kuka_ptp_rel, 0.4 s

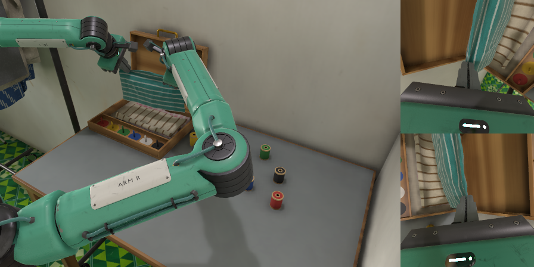R joints 118 58 -104 95 -81 55 -55, 709 -300 207, 60 35 -72, 78 -7 62, 2. L joints 117 -1 -104 69 -96 73 -22, 728 -113 206, 62 -1 -78, -78 7 -62, 2. Torso joints 456. Base. Camera -118 -672 676, 75 26 -61, 33 -95 0

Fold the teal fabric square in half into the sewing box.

R: PTP_REL {A1 -2.02, A2 -1.06, A3 -1.52, A4 1.17, A5 -11.03, A6 -7.99, A7 8.28}
R: GRIP(2.3)
L: PTP_REL {A1 -1.96, A2 -0.33, A3 -3.05, A4 -2.02, A5 -7.03, A6 -6.33, A7 -1.01}
L: GRIP(1.3)
